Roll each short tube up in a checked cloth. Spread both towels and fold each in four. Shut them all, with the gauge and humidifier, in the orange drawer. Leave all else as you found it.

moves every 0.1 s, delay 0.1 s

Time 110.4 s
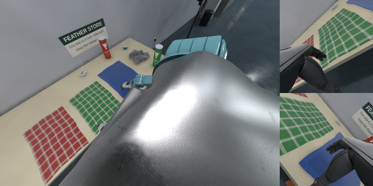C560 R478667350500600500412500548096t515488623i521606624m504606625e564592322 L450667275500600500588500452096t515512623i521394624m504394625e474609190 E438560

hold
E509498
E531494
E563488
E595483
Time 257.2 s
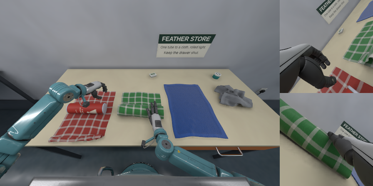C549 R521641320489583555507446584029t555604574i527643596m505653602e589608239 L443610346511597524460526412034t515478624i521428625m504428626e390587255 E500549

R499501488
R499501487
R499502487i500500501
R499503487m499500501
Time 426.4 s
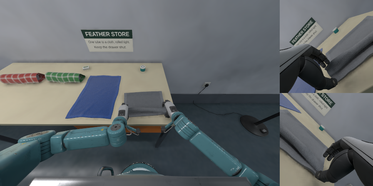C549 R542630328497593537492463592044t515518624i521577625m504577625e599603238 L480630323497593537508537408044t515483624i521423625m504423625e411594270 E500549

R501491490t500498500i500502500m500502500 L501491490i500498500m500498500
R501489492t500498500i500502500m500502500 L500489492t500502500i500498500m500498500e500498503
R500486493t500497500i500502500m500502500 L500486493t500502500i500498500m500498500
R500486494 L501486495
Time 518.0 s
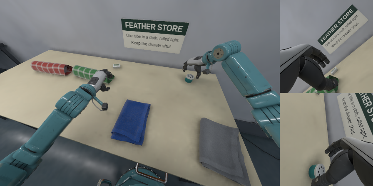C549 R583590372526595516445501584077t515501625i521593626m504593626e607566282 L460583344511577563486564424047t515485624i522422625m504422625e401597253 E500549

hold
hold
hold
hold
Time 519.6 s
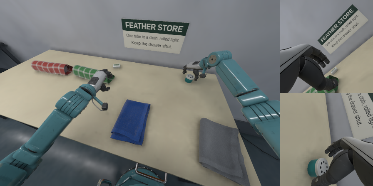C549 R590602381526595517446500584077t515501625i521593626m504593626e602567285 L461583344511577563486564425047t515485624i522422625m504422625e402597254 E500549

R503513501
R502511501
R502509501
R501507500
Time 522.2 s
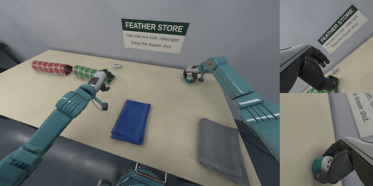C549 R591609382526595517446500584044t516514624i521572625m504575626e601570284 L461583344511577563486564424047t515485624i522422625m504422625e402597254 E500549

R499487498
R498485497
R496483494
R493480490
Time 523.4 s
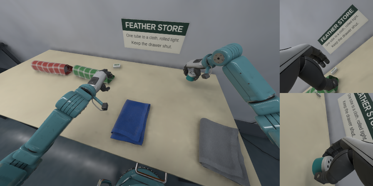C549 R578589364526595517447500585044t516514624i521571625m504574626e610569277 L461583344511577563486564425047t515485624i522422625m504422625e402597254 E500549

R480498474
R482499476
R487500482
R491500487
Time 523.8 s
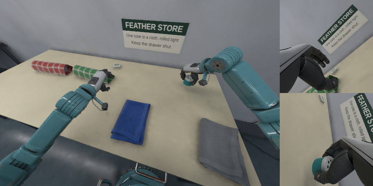C549 R570588353526595517447500585044t516513624i521571625m504574626e612571274 L460583344511577563486564424047t515485624i522422625m504422625e402597254 E500549

R495500493
R498500498
hold
hold
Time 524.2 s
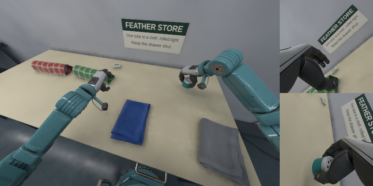C549 R568588349526595517447500585044t516513624i521571625m504574626e613572273 L460583344511577563486564425047t515485624i522422625m504422625e402597254 E500549

hold
hold
R499499500
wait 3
Rt499517498m501492498 B498500499
B493498498
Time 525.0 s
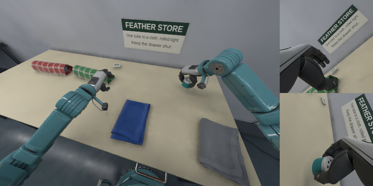C549 R568588349526595517447500585044t516513624i521571625m504574626e612572273 L461583344511577563486564425047t515485624i522422625m504422625e402597254 E500549

B486496496
B478493493
B470491491
B464489489
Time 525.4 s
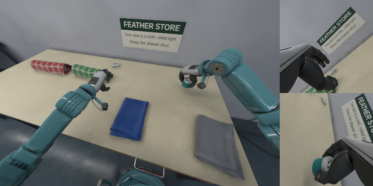C549 R568588349526595516447500585044t514513624i521571625m504574626e613572273 L461583344512577563486564424047t515485624i522422625m504422625e402597253 E500549

B458488487
B452486485
B447485483
Rt502518498 B443483482
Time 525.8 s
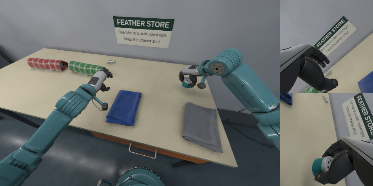C549 R568588349526595517447500585044t514513624i521571625m504574626e613572273 L461583344511577563486564424047t515485624i522422625m504422625e402597253 E500549

B440482481
B437482481
B435482480
B434481480
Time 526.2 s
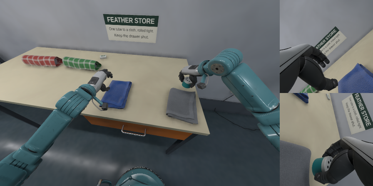C549 R568588349526595517447500585044t515513625i522571625m504574626e612572273 L460583344511577563486564424047t515485624i522422625m504422625e402597253 E500549

B434481480
B435481480
B437482480
B440482481
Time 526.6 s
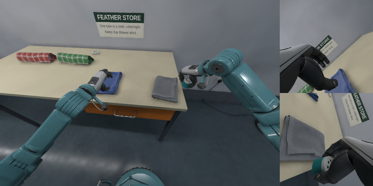C549 R568588349526595517447500585044t515513625i522571625m504574626e612572273 L460583344511577563486564425047t515485624i522422625m504422625e402597254 E500549

B443483482
B447485484
B452486485
R499500501 B457487487
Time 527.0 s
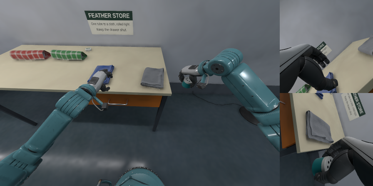C549 R567588349526595517447500585044t515513625i522571625m504574626e612572273 L460583344511577563486564425047t515485624i522422625m504422625e402597254 E500549

B463489489
B470491491
B478493493
R500500501499500500500 B485496495
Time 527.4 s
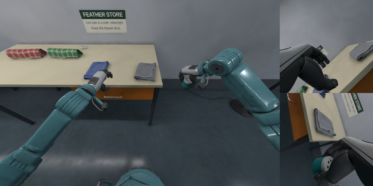C549 R568588349526595517447500585044t515513625i522571625m504574626e612572274 L460583344511577563486564425047t515485624i522422625m504422625e402597254 E500549

B492498497
hold
hold
hold
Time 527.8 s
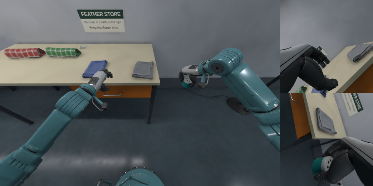C549 R568588349526595516447500585044t515513625i522571625m504574626e612572274 L461583344511577563486564425047t515485624i522422625m504422625e402597254 E500549

hold
hold
hold
hold
Le491491504
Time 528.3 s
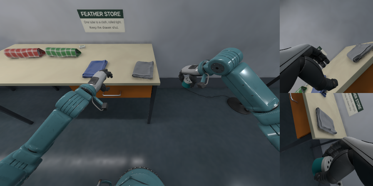C549 R568588349526595516447500585044t515513625i522571625m504574626e612572273 L461583344511577563486564424047t515485624i522422625m504422625e402597254 E500549

Le482482509
Le479478511
L499502500e482480508
L497511499503499499500e489492495
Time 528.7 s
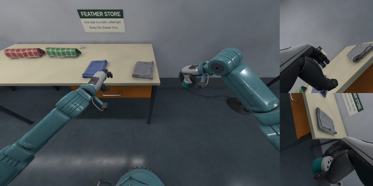C549 R568588349526595516447500585044t515513625i522571625m504574626e612572274 L461583344511577563486564425047t515485624i522422625m504422625e396591256 E500549

L495523498505498499500
L492535498508497499500
L490542498511496499500
L490545497511495498500
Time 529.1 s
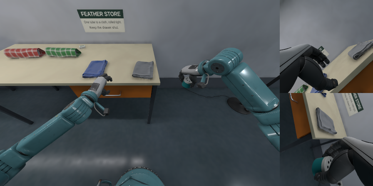C549 R568588349526595516447500585044t515513625i522571625m504574626e612572273 L458592344510572569489569429047t515485624i522422625m504422625e394592250 E500549

L490543498511495498500e525526461
L490540499511495499500e530523465
L491537499511496500500e534521470
L491535501508496500500e530515480
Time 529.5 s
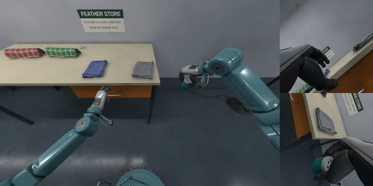C549 R568588349526595516447500585044t515513625i522571625m504574626e612572273 L454610343507560580495580441047t515485624i522422625m504422625e404603233 E500549

L492534504506497500500e514507497
L492531508506498500500e503501510
L492529510506498500500e500500517
L493527512506498500500
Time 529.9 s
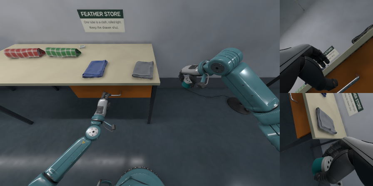C549 R568588349526595516447500585044t515513625i522571625m504574626e612572273 L450624345503551586498586449047t515485624i522422625m504422625e411607230 E500549

L493525514505498500500
L493521515505498500500
L494517514504498500500
L496512511503499499500
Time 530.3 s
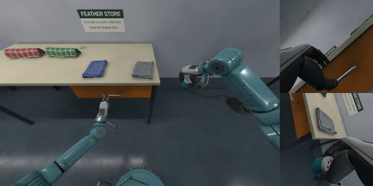C549 R568588349526595516447500585044t515513625i522571625m504574626e612572273 L447634351501544590499590456047t515485624i522422625m504422625e413607240 E500549

L498508508502499499500
L499504504
hold
hold
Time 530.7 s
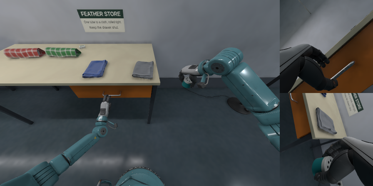C549 R568588349526595516447500585044t515513625i522571625m504574626e612572273 L446638354500540591500591460047t515485624i522422625m504422625e416607245 E500549

L500501505
L500502511t500498500i500502500m500501500
L500504515t500495500i499503500m500502500
L500505517t500498500i500502500
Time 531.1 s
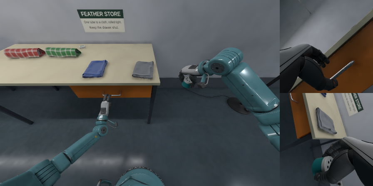C549 R568588349526595516447500585044t515513625i522571625m504574626e612572274 L446639357500541591501591459047t515484624i522422625m504423625e417606247 E500549

L500505517499500501500t500496500i500503500m500502500
L500504516t500490499i500507499m500504499
L500505513t500498500i500502500m500501500
L500505511t500494499i500505499m500503499
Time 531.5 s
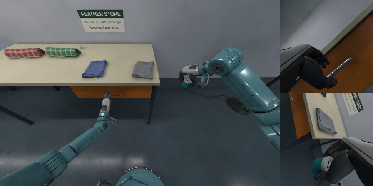C549 R568588349526595516447500585044t515513625i522571625m504574626e612572274 L446641364500541591500591459037t515478624i521427625m504426625e421605255 E500549

L500504510t500503501i500499501m500501501
L500504509
L500503508
L500502506t500501500i500501500m500501500
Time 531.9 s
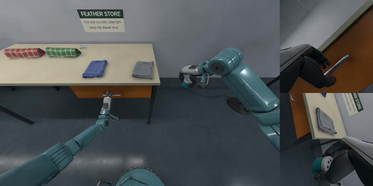C549 R568588349526595516447500585044t515513625i522571625m504574626e612572274 L446643368500541591500591459034t515477624i521428626m504427625e424604260 E500549

Rt502517498i500492499m500492498 L500502503
L500502501
hold
hold
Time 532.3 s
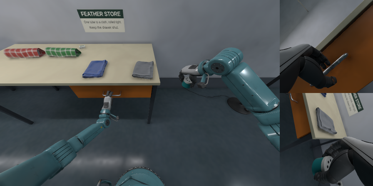C549 R568588349526595516447500585044t516513625i522571626m504574626e612572274 L446643370500541591500591459035t515478625i521429626m504428626e426603263 E500549

Lt500497500i500504500m500503500
Lt500495500i500506500m500506500
Lt500495500i500506500
Lt500495500i500506500m500506500
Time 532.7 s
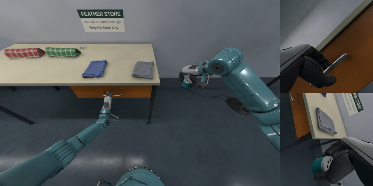C549 R568588349526595516447500585044t516513625i522571626m504574626e612572273 L446643370500541591500591459027t515475624i521433626m504432626e426603263 E500549

Lt500495500i500506500m500506500
Lt500495500i500507500m500506500
Lt500496500i500507500m500506500
Lt500495500i500501499m500501499
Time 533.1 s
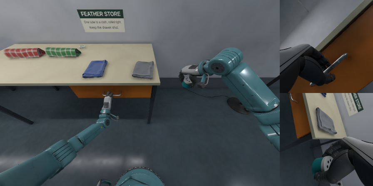C549 R568588349526595516447500585044t516513625i522571626m504574626e612572274 L446643370500541591500591459015t516469625i521439626m504439626e426603263 E500549

L500501500t499495500i500500499m500500499
Lt499495500
Rt500518497 Lt500495500
Lt500495500
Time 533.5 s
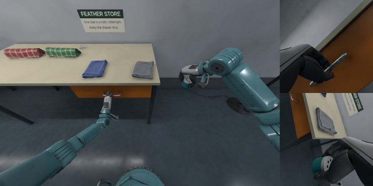C549 R568588349526595516447500585044t516513625i522571626m504574626e612572273 L446643370500541591500591459009t515464625i521439626m504439625e426603263 E500549

hold
Lt501489496i499509497m500504498
Lt503478490i499517493m501509496
Lt504470484i499523490m501512495
hold
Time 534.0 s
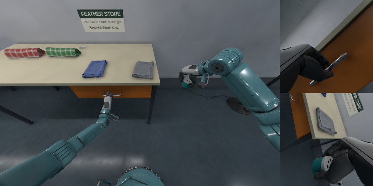C549 R568588349526595516447500585044t516514624i522571626m504574626e612572273 L446644370500541591500591459005t515460624i521440625m504439625e426603263 E500549

hold
L502498496501500500500
Rt500517497 L502498496
hold
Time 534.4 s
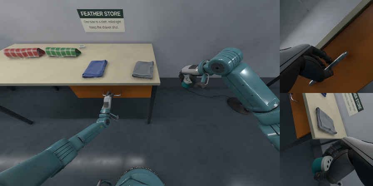C549 R568588349526595516447501585044t516514624i522571626m504574626e612571273 L445644371499541591501591459001t517459623i531443625m505442624e427603263 E500549

Li490516493m500508496
L502498495
L501498493
L500498491i495519492
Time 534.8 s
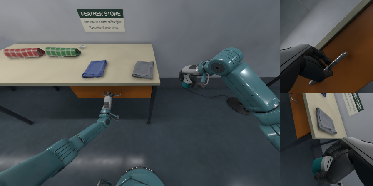C549 R568588349526595516447501585044t516514624i522571626m504574626e612571273 L446644370499541591500591459001t515458623i525442625m504442625e427603263 E500549

L500497489
L500497488
L500497488
L500497488
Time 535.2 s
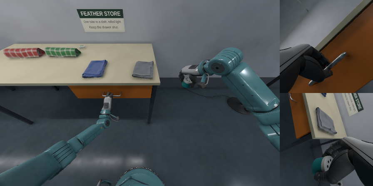C549 R568588349526595516447501585044t516514624i522571626m504574626e612571273 L446644369499542591500591458001t515458623i522442625m504441625e426603261 E500549

L500497488
L500497488
L500497488
L500497488
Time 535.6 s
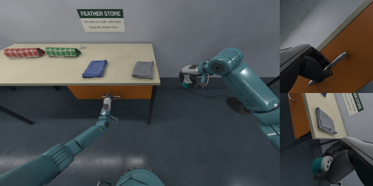C549 R568588349526595516447501585044t516514624i522571626m504574626e612571273 L446644366499542591500591458001t515458623i522442625m504441625e424604259 E500549

L500497488
L500497488
L500497488
L500497488
